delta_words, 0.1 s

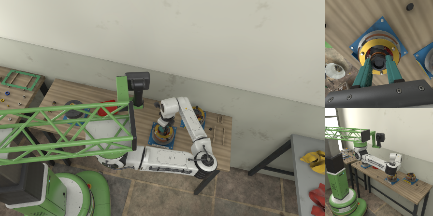R 129 1208 639, 0 100 0, 64 0 77, 33. Base. Camera 1313, 8 84 54, 100 -10 0

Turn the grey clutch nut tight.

R right 0 cw 27 close 13 B500500500
